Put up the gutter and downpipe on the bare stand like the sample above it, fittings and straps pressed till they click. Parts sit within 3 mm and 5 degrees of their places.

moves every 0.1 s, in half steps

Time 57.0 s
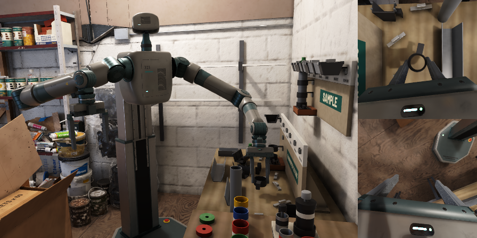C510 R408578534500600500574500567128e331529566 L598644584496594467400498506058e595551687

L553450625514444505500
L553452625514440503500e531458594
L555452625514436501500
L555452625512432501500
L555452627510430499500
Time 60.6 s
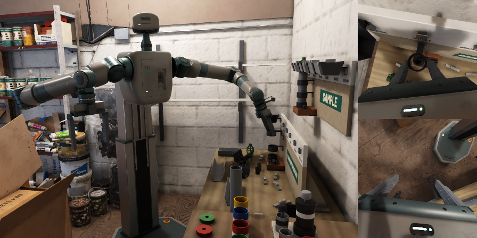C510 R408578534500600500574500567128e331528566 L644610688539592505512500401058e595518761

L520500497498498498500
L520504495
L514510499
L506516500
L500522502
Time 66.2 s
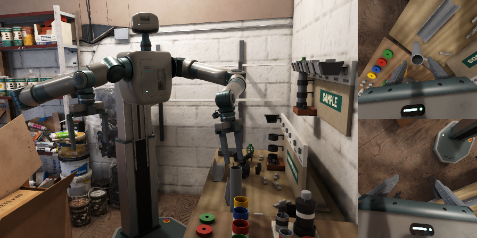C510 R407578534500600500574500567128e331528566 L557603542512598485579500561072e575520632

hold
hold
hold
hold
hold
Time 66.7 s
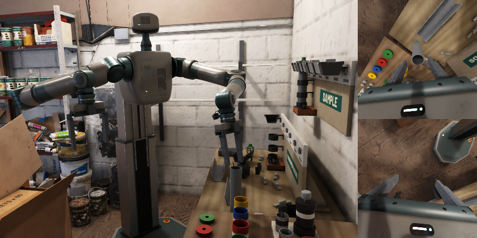C510 R407578534500600500574500567128e331528566 L557603541512598484579500561072e575521632

L502498504
L502498506
L502498506
hold
hold
hold
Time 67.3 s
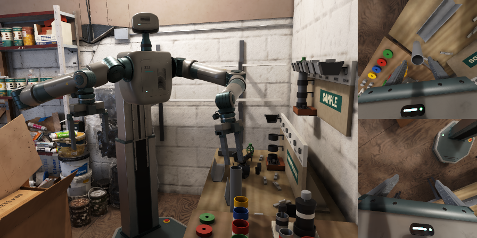C510 R407578534500600500574500567128e331528566 L557603542512598484579500561072e575521632

L504518500
L506538498
L508554498
L508554496
L508548496
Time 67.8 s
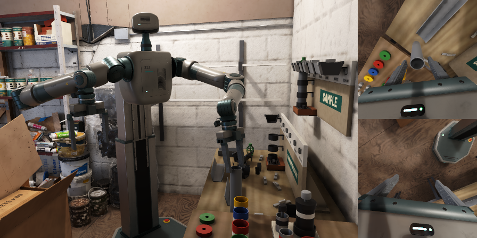C510 R407578534500600500574500567128e331528566 L558612541512598484579500561072e573525631

L506538498
L504522500
hold
hold
L498498502500500500472
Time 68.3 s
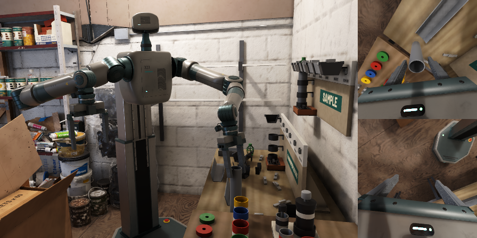C510 R407578534500600500574500567128e331528566 L559617540512598484579500561071e571528631

hold
hold
hold
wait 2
L498472508
L495442512500498500500
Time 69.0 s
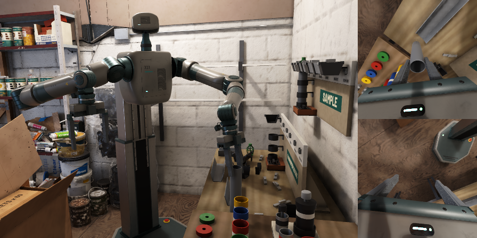C510 R408578534500600500574500567128e331528566 L558615540512598484579500561049e571528631

L497410514500496500500
L503396520500494500500
L523402549500492500500
L546418583500490502500
L566438610502488502500
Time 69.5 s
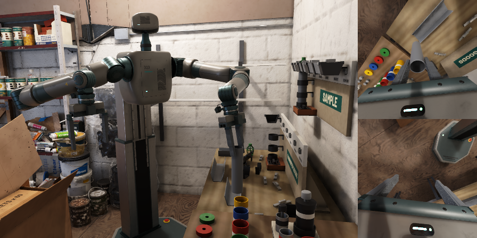C510 R407578534500600501574499567128e331528566 L563595550513598485576500566049e582516638

L574450620502486502500
L575460626502484502500
L575462626502484500500
L575466626502482500500
L575466626502482500500
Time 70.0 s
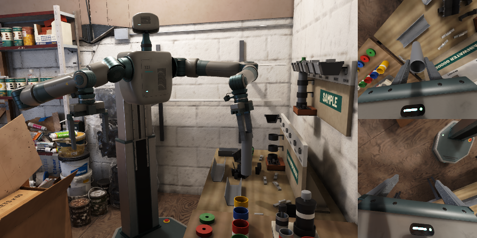C510 R407578534500600501574500567128e331529566 L580586577515598487567500574049e599509663

L577468628502482502500
L577468628502482502500
L577468628502480500500
L575466626500480500500e525478624
L573466626500480500500e519474627
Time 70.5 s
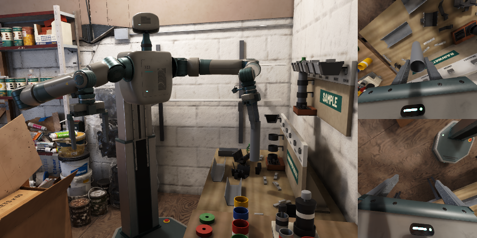C510 R408578534500600500574500567128e331529566 L597579606516598489555500583049e608505692

L573466626500480500500
L575468626502480500500
L575466624502480500500
L575466624502482500500
L575466624500482498500
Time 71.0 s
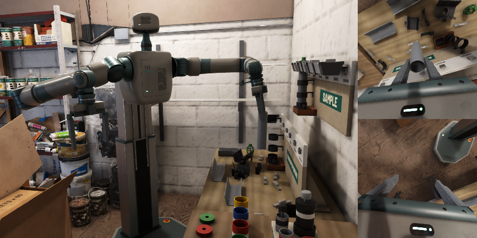C510 R408578534500600500574500567128e331529566 L615572633517598492542500591049e609501721

L573466624500482498500
L573466626500482498500
L573466626500484500500
L573466624500486500500e467492596
L573468622500486500500e465494588
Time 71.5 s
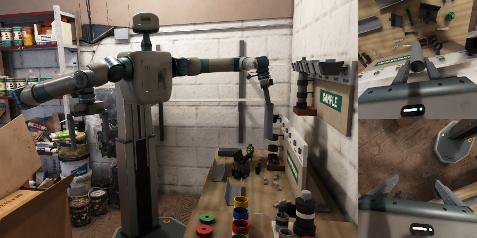C510 R408578534500600500574500567128e331528566 L630565659518598494531501595049e603500747

L572472620500486498500e464492580
L570478618502488498500e466500572
L564486610502490498500
L549504587
L535516560500496498500
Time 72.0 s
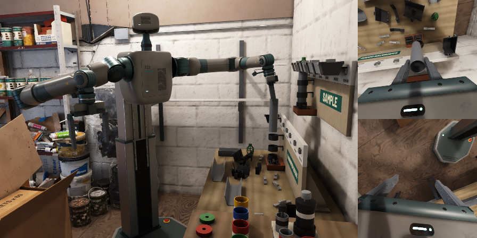C510 R408578534500600500574500567128e331528566 L646562685519598495523500597049e595500763

L518516533
hold
hold
hold
hold
hold
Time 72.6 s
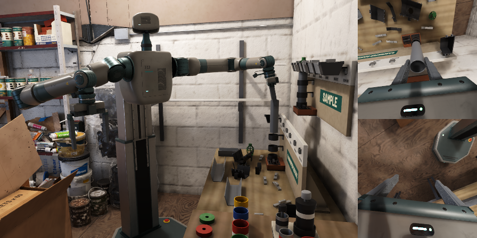C510 R408578534500600500574500567128e331528566 L648564687519598496522500597049e594500765

hold
L498498500
L496498498
hold
hold
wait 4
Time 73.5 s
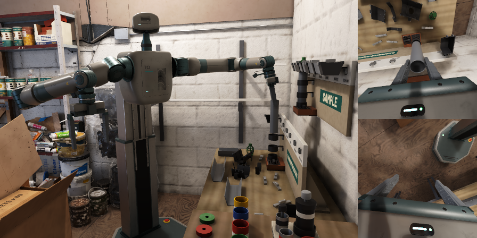C510 R408578534500600500574500567128e331528566 L647564687519598496523500597049e594500765

L496506504
L494516504
L494528504
L494534502
L496542502
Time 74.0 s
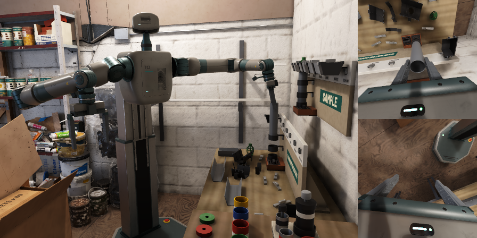C510 R408578534500600500574500567128e331528566 L647570687520598496523500597049e594501765

L498552502
L498560502
L498564502
L498560502
L498554502
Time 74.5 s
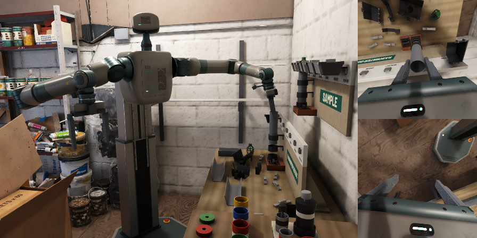C510 R408578534500600500574500567128e331528566 L647584687519598496522500597049e594503765

L498554502
L496558500
L496562500
L498560500
L498554502
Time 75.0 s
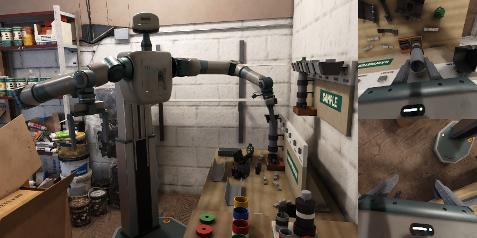C510 R408578534500600500574500567128e331528566 L647598687520598496523500597049e595506763

L498546502
L498540502
L498538502e509504484
L498534502
L496526502
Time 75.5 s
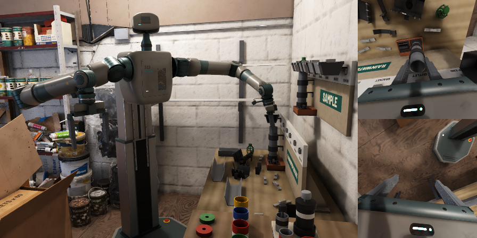C510 R408578534500600500574500567128e331528566 L647607687520598496522500597049e597508760

L496516502
hold
hold
hold
L498500502
L498498502500500500515
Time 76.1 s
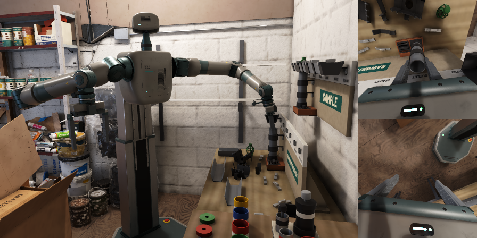C510 R408578534500600500574500567128e331528566 L647608687520598496522500597049e597508759

hold
hold
hold
L498492502
L494474502
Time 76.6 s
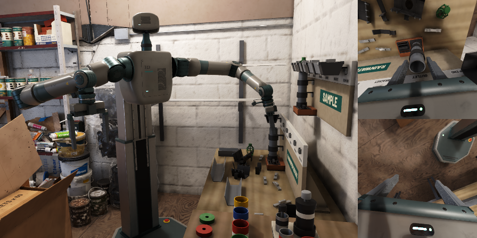C510 R408578534500600500574500567128e331528566 L647608687520598496522500597064e597508759

L488452503
L472442506500496500500
L455450510498488502500
L433486514496472506500
L415528519493454510500
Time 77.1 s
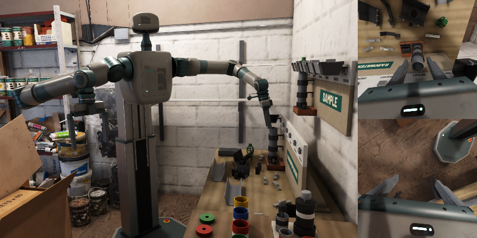C510 R408578534500600500574500567128e331528566 L638600689519598496512502599064e594506765

L399564522491432516500
L391582524491412520540
L387590524491400520500
L385594524493396520500
L389596522497402518500
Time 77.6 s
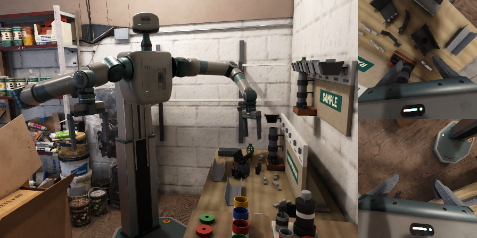C510 R408578534500600500574500567128e331528566 L613619694507600499444505583104e592509767

L399598520499414516500
L423586516499440512500e513522475
L449570511500466508500
L478540505
L490518503500494502500
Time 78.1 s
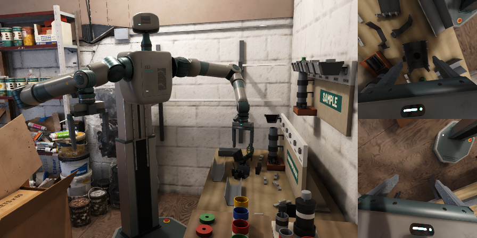C510 R408578534500600500574500567128e331528565 L600635697500600500419500558104e595514762

hold
hold
hold
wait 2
L502498500
hold
